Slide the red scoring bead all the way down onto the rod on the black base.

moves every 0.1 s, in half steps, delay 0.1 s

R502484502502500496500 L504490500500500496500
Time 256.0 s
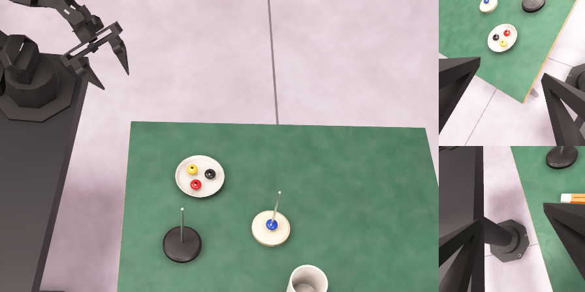C556 R459805359493564576599513498066 L458795492553569450415541467066

L513492491498500500500
L530496479494502505496
L552510462489502511500
L575520448486500518495
L590536440484498522500
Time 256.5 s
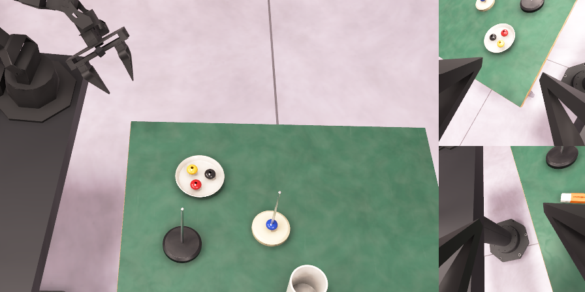C556 R459805359493565576599513498066 L463799488547571448412534466058

L597548435485496524496
L601558435484494522500
L606566436484492520500
L605572434486490518500
L605576432490488515496
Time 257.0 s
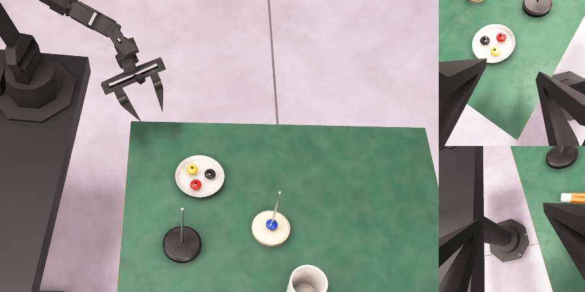C556 R459805359493565576599513498066 L483815476536574443410512459050

L603578430491488513500
L601578429493490511500
L593572431493492509500
L581562435494494505500
L564548443494496503500
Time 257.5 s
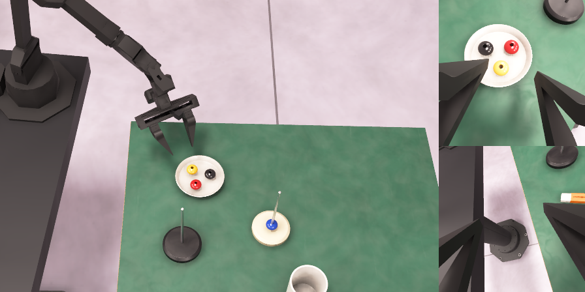C556 R459805359493565576599513498066 L498831466532575443412502453050

L547532453
L533514466
L522500478
L516488484
hold
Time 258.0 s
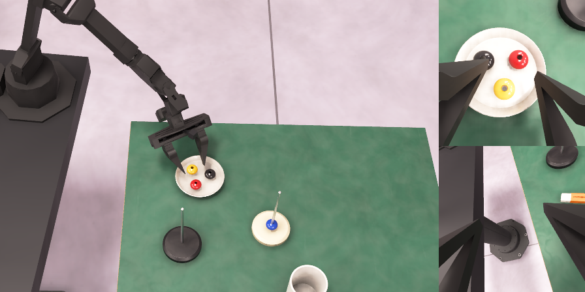C556 R459805359493565576599513498066 L503838461532576443412500452050

L511482489497502494487
L512488481498500496500
L514498466498500500500
L517508454498500502500
L518514448496502502500
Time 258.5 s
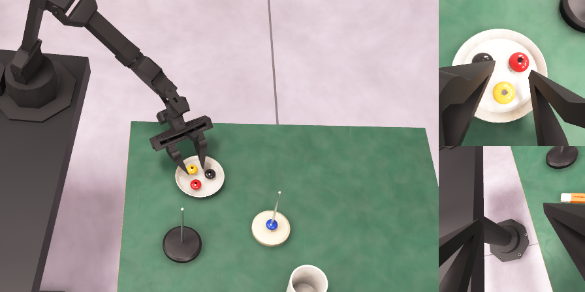C556 R459805359493565576599513498066 L504840458530576443413498451037

L517516454496502502500
L514512466496502500500
L514502478
L512492485498502496500
hold
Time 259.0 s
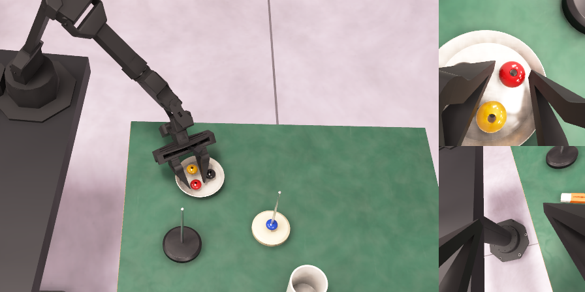C556 R459805359493565576599513498066 L505846454527577442413495452037

hold
L509482489497502494494
hold
L509482489497502494494
L509482489
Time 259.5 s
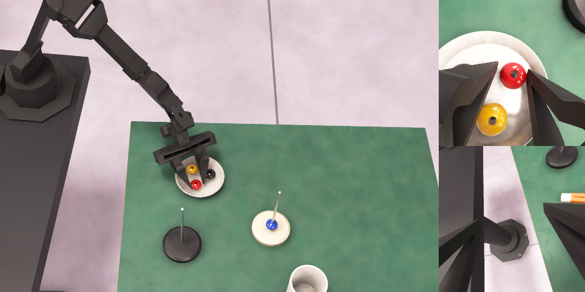C556 R459805359493565576599513498066 L505846454528577442412495452027

L509482489498502496494
hold
hold
L511462489497500494500
L513430489495500492500
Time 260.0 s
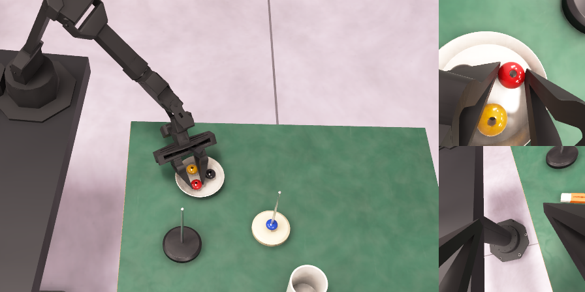C556 R459805359493565576599513498066 L505846453527577442412495452027

L510390483495504490500
L509350475495508489500
L508328465495510489500
L505324453497512488500
L500326442497514488500
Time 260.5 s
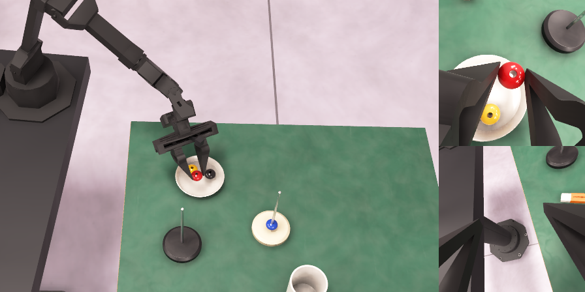C556 R459805359493565576599513498066 L505827451525577441411494454027

L492328430497514488500
L485342421497514490500
L482362411497514492500
L479376400497514494500
L476382390497514492500
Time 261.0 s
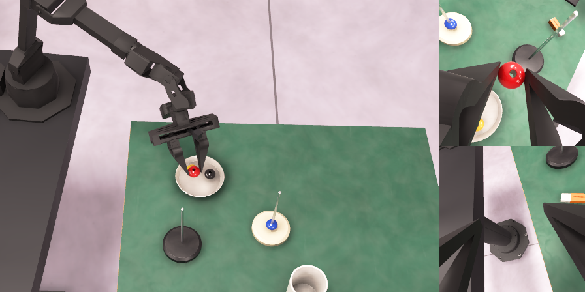C556 R459805359493565576599513498066 L502804437521577439408494461027

L475406386497514494500
L473430386497512494500
L477452402497510494500
L484468423
L492474449
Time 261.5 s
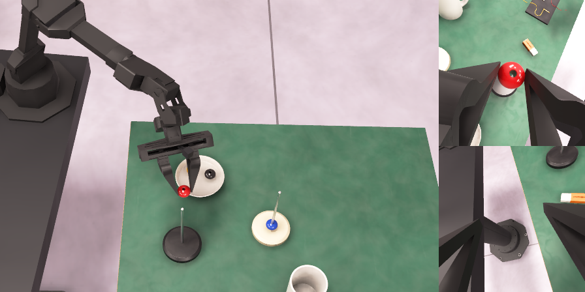C556 R459805359493565576599513498066 L497795417516577438405495468027

L499476472
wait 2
L501476494
L504488500496500496500
L509504507
L509518511498500498500
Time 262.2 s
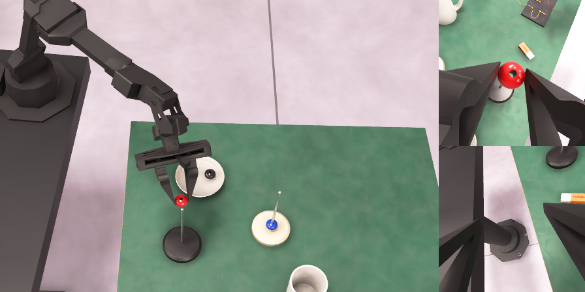C556 R459805359493565576599513498066 L497796415517577438405495469027

L511526513
L511520511
L509510507
L505500506
L504492504
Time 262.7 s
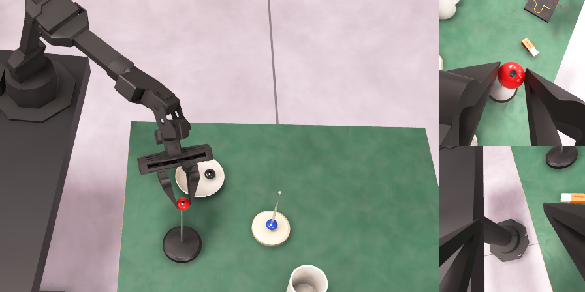C556 R459805359493565576599513498066 L498802416516577438405495469027

hold
hold
L500486498
L493486495498500498500
L491484493
hold
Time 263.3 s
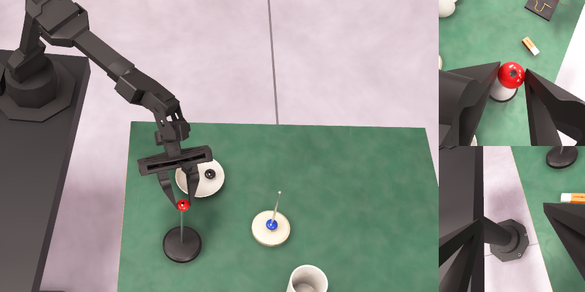C556 R459805359493565576599513498066 L498803416516577439405495469027

hold
L495474490496502496500
L499466490493500495500
L499464490
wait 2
L499466490
L497470488
L493480491496502496500
L489494491
L489504491498502498500
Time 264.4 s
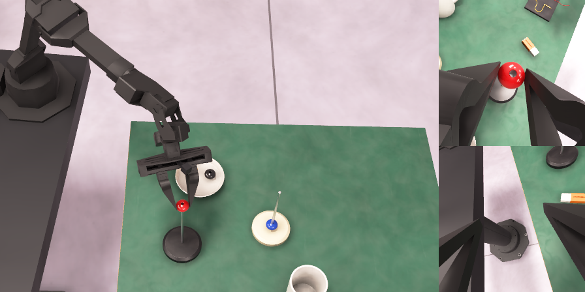C556 R459805359493565576599513498066 L498803415516577438405495469027

L491506491
L491502491
hold
hold
hold
